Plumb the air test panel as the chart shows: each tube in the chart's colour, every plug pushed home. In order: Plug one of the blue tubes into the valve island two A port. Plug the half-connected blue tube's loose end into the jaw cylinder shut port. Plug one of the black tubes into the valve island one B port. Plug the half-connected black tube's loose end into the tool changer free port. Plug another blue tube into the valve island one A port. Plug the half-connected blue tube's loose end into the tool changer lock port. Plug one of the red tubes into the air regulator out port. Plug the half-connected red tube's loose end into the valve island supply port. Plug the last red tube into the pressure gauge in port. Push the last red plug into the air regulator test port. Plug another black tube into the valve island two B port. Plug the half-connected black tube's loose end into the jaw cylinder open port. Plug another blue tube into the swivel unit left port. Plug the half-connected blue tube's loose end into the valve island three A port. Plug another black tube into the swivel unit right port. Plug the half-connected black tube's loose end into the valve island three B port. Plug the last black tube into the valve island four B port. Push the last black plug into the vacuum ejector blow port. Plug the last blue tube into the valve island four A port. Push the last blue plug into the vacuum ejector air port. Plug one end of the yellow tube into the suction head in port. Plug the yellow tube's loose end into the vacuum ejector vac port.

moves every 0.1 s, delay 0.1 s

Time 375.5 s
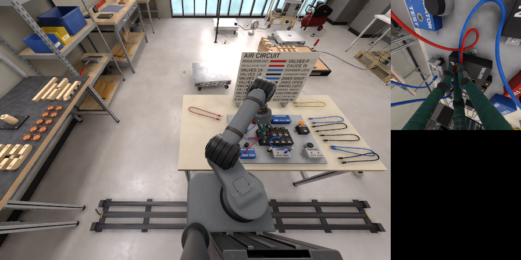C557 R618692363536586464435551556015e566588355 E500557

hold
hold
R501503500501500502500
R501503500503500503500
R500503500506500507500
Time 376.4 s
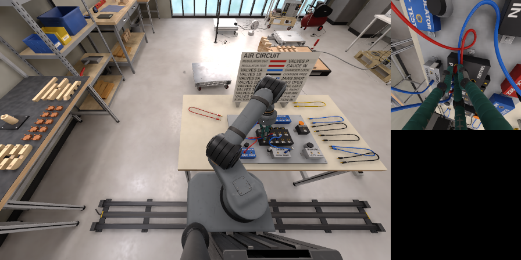C557 R618692363525593474430536561015e571583351 E500557

R498508500498500499500
R498511499498500499500
R498514498
R498514497
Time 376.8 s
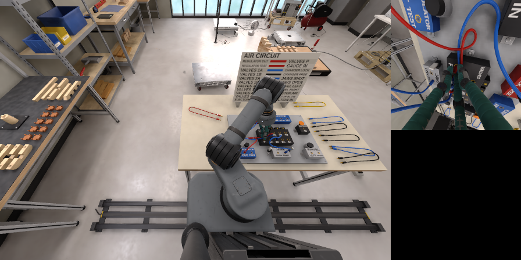C557 R619693364528592472430539560015e571585351 E500557

R498513497
hold
hold
R499506498
R500502500499500502510
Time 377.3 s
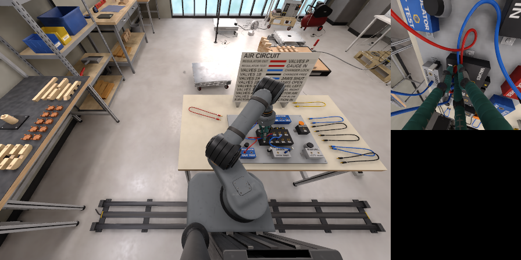C557 R618693364528592473430539560015e571585351 E500557

R500502500499500501509
R501502500
hold
hold
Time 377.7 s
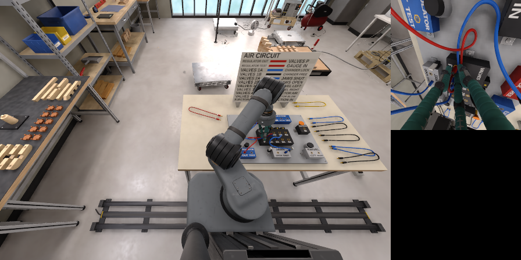C557 R618693363527592472430539560023e571585351 E500557

R500501500
R498498501
R496494503
R495489504
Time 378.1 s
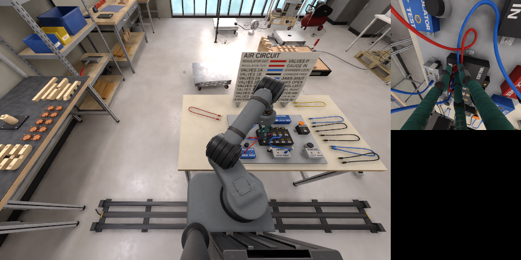C557 R618692363527592472430539560023e570584351 E500557

R494481506
R493474507
R493467505
R495463503e490479493
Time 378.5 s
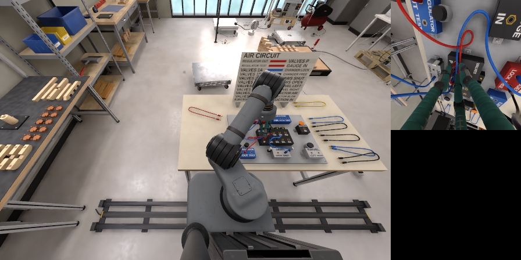C557 R615683366527592472430538560024e567579350 E500557

R498460502e490481491
R499459501e493480492
R500458500
R501458500
